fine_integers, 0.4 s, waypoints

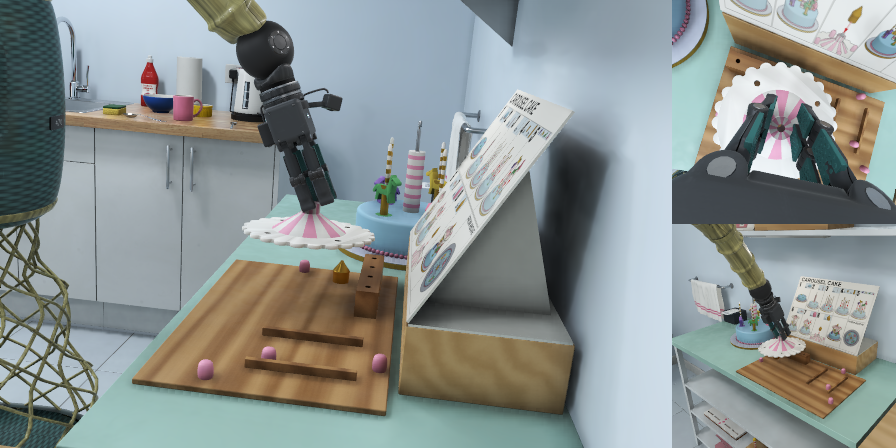R 779 -366 1017, 41 -7 -91, -5 -100 6, 29. Base. Camera 852 -1409 1244, -4 97 -25, 100 6 8
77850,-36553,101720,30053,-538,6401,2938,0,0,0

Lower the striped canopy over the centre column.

83581,-25320,109563,30221,-496,6478,35,-3,1,3
